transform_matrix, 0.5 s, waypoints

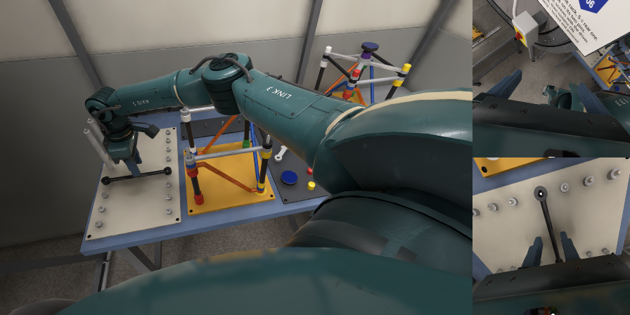R 586 -112 61, -1 2 -100, -86 50 2, 36. L 107 322 525, 54 -2 -84, 9 -99 8, 110. Base. Head -42 48. Camera 88 -53 554, 50 -45 -74, -67 -74 0
right matrix: -0.504 -0.863 -0.014 0.586 -0.864 0.504 0.016 -0.112 -0.007 0.020 -1.000 0.061; gripper: 0.036
left matrix: 0.838 0.092 0.538 0.107 0.121 -0.992 -0.019 0.322 0.532 0.081 -0.843 0.525; gripper: 0.110
base: 0.000 0.000 0.000
head: -0.733 0.838

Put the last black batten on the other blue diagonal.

right matrix: -0.504 -0.864 -0.010 0.586 -0.864 0.504 0.009 -0.114 -0.003 0.013 -1.000 0.019
left matrix: 0.838 0.092 0.537 0.108 0.121 -0.992 -0.019 0.322 0.532 0.081 -0.843 0.525
head: -0.730 0.838
